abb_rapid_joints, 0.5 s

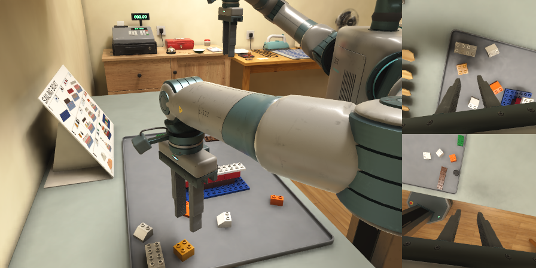R joints 135 70 -104 120 -62 107 32, 421 -398 1092, 0 0 -100, 35 -94 0, 43. L joints 103 58 -104 116 95 -84 96, 533 322 877, 0 -1 -100, 64 -77 0, 43. Torso joints 607. Camera 487 804 1295, 3 -91 -42, -100 -4 0
T_ROB_R: MoveAbsJ [134.9,70.2,-103.8,120.2,-62.4,106.6,31.7], vmax, fine, tool0;
T_ROB_R: g_MoveTo 42.7;
T_ROB_L: MoveAbsJ [102.9,58.0,-104.4,116.0,94.7,-83.6,96.4], vmax, fine, tool0;
T_ROB_L: g_MoveTo 43.4;
Set_torso [606.5];

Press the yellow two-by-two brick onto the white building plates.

T_ROB_L: MoveAbsJ [101.0,60.2,-105.1,113.6,92.7,-82.9,94.3], vmax, fine, tool0;
